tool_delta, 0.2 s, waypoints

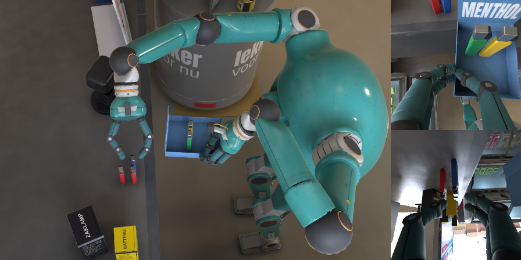R -92 1064 564, 10 63 -77, 99 0 13, 32, tips 0 -25 146, 12 24 147, -12 24 147. L 105 1099 588, -50 87 0, 4 3 100, 0, tips 0 7 145, 12 -7 146, -12 -7 146. Camera 1163, 6 86 51, 100 -7 0

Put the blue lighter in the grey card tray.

R506500505501500500494t500505500i500494500m500494500 L501500500500500500500t500477486i500519490m500522488
